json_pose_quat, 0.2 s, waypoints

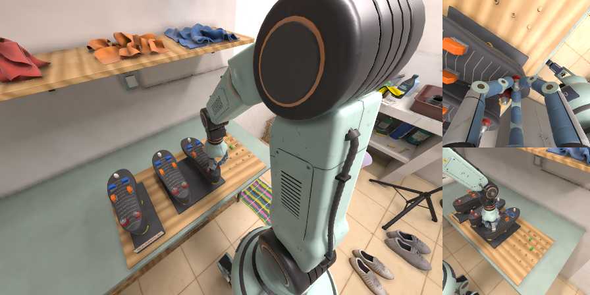R 356 -50 176, 0 0 -100, -100 -4 0, 13, tips 0 -14 146, 12 7 146, -13 7 146. Base. Camera 35 163 714, 53 -40 -75, -60 -80 0
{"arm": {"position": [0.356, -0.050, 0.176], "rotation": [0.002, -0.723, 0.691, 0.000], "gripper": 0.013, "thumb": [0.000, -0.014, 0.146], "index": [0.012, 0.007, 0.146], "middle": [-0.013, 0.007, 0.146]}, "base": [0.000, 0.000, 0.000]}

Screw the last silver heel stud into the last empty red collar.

{"arm": {"gripper": 0.000, "thumb": [0.000, -0.006, 0.142], "index": [0.001, 0.002, 0.140], "middle": [-0.003, -0.001, 0.140]}}
